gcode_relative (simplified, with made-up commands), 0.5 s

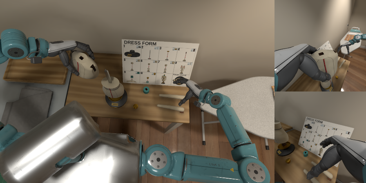R 377 -362 221, -10 56 -82, 98 18 0, 96, tips 15 -12 123, 24 106 124, 6 106 125. L 376 50 486, -31 -49 -82, -85 53 0, 68, tips 15 -5 125, 24 -87 125, 6 -89 125. Base. Camera 70 -178 1095, 33 3 -95, 7 -100 -1

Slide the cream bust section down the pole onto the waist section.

T2 G91 G1 X15.1 Y-45.0 Z5.8 A-0.1 B-0.1 C22.3 S52.9
